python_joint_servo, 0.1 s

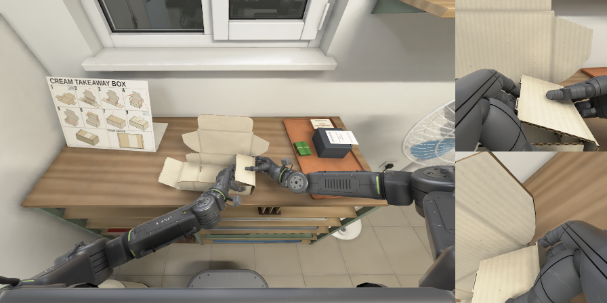R joints 64 48 -114 97 119 21 55, 516 -87 837, 16 96 -22, 89 -24 -39, 51, tips 20 -4 105, 13 83 105, 5 37 60, -8 34 54, -18 33 49. L joints 18 26 -65 111 -29 -49 111, 451 -45 843, 35 -65 -67, -93 -22 -28, 49, tips 15 2 104, 10 -83 104, 5 -37 63, -8 -34 56, -18 -33 50. Torso joints 741. Base. Head 0 52. Camera 128 -1 1405, 62 0 -78, 0 -100 0
right.servo_j([1.126, 0.832, -1.981, 1.692, 2.069, 0.373, 0.958])
right.gripper.move(0.051)
right.move_thumb(0.020, -0.004, 0.105)
right.move_index(0.013, 0.083, 0.105)
right.move_middle(0.005, 0.037, 0.060)
right.move_ring(-0.008, 0.034, 0.054)
right.move_little(-0.018, 0.033, 0.049)
left.servo_j([0.315, 0.455, -1.138, 1.933, -0.514, -0.850, 1.941])
left.gripper.move(0.049)
left.move_thumb(0.015, 0.002, 0.104)
left.move_index(0.010, -0.083, 0.104)
left.move_middle(0.005, -0.037, 0.063)
left.move_ring(-0.008, -0.034, 0.056)
left.move_little(-0.018, -0.033, 0.050)
torso.move(0.741)
base.move(0.000, 0.000, 0.000)
head.move(-0.001, 0.899)

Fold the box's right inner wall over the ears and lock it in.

right.servo_j([1.131, 0.821, -1.994, 1.694, 2.099, 0.391, 0.929])
right.gripper.move(0.048)
right.move_thumb(0.013, -0.001, 0.105)
right.move_index(0.013, 0.080, 0.106)
right.move_middle(0.005, 0.037, 0.061)
right.move_ring(-0.008, 0.034, 0.055)
right.move_little(-0.018, 0.033, 0.048)
left.servo_j([0.451, 0.492, -1.177, 1.923, -0.130, -0.851, 1.862])
left.gripper.move(0.046)
left.move_thumb(0.013, 0.002, 0.104)
left.move_index(0.016, -0.076, 0.106)
left.move_ring(-0.008, -0.034, 0.055)
